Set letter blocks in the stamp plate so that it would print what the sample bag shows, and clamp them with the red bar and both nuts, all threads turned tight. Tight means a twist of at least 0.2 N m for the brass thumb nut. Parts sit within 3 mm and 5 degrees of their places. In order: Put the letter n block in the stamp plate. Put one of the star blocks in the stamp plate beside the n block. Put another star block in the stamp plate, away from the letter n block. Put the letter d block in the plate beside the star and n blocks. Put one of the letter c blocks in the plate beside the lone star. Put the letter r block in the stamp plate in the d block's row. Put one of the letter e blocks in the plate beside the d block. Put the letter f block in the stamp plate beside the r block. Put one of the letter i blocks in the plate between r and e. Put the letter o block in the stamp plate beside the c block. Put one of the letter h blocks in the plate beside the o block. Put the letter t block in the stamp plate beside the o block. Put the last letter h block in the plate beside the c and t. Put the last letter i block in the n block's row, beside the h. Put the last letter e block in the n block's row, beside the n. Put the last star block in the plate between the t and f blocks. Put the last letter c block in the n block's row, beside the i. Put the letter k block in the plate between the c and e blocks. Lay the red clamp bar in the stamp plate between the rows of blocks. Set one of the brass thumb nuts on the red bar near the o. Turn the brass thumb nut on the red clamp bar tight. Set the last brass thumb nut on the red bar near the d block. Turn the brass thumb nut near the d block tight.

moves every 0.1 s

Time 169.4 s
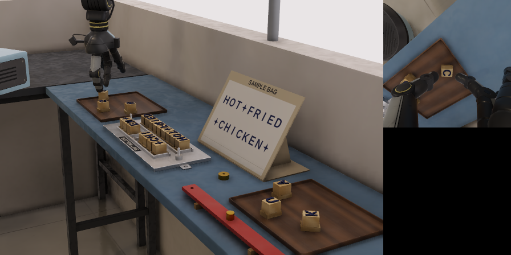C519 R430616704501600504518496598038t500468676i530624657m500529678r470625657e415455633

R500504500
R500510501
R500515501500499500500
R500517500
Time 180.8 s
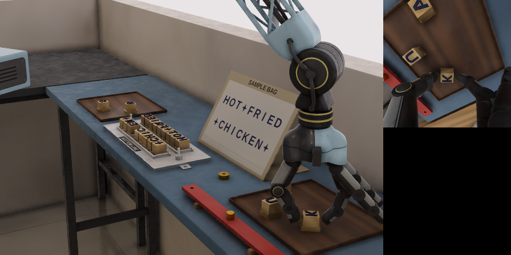C519 R564623490504600500599496489037t500469676i530625657m500529678r470623659e484474520

R500503500t500504500m500495500
Rt500508500m500495500
Rt500504500m500495500
Rt500504500m500495500
Rt500501500m500495499
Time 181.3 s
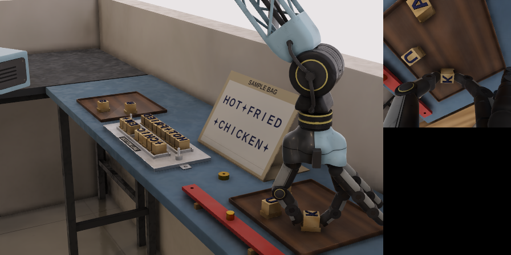C519 R564624490504600500599496489027t500474676i530625657m500524679r470622660e484474520

Rt500506498i500497502m500489496r500499500
Rt500511496i500493506m500482493r500496504
Rt500512496i500493506m500482493r500493506
R500499500t500513496i500492506m500482493r500493505
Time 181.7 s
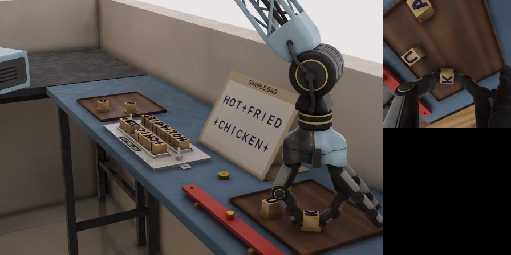C519 R564624490504600500599496489024t500474675i530619662m500522678r470616664e484474520

R500497500i500492506r500493505
R500492500i500492506r500493505
R499486501i500492505m500481493r500493505
R499478500i500492505r500494504
